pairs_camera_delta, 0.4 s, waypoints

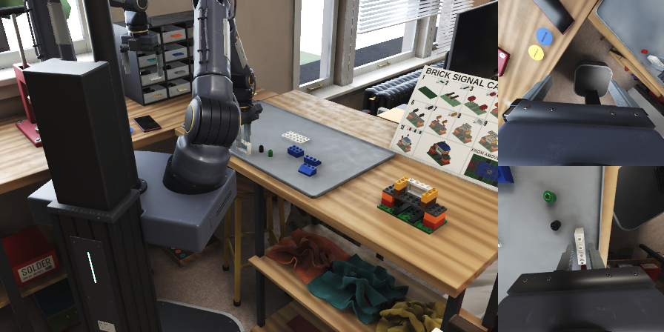R -21 -83 1524, 3 88 48, -74 34 -58, 28. L -349 -315 1497, 3 88 48, 96 12 -27, 110. Base. Camera 700, -3 -88 -48

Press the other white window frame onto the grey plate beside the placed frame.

R: position x=+1 y=+2 z=+0 | L: position x=+0 y=+0 z=+0 rotation rx=+0.1 ry=+0.0 rz=+0.0 | base forward=+0 left=+0 turn_left=+0.0
